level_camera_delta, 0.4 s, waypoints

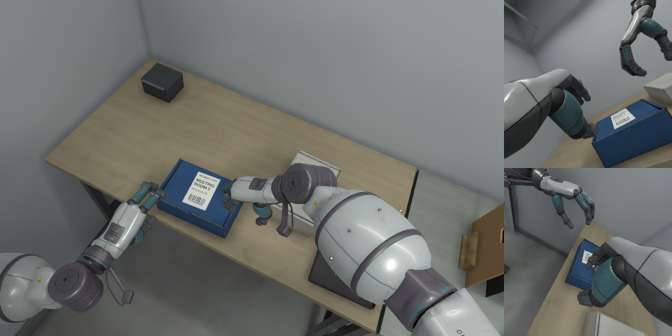R 49 784 371, 0 100 0, -87 0 49, 60, tips 21 18 153, 30 98 155, 6 98 154. L -189 796 381, 31 64 70, -25 77 -59, 60, tips 21 -18 153, 30 -98 155, 6 -99 154. Base. Camera 987, 7 84 54, 100 -8 0

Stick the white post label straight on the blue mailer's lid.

R501501498500500500501t500500500i500500500m500500500 L500499497500500500501t500500500i500500500m500500500 B500500500
